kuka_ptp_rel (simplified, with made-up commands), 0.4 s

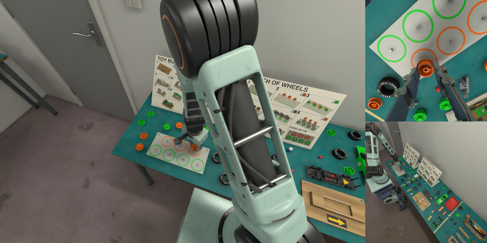R joints -55 40 -15 129 18 9 48, 333 223 63, 12 -5 -99, 38 93 0, 31. Torso joints 402. Base. Camera -13 160 767, 53 20 -82, 35 -94 0

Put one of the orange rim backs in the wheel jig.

PTP_REL {A1 0.41, A2 1.37, A3 1.09, A4 0.22, A5 0.48, A6 -1.71, A7 0.09}
GRIP(24.2)
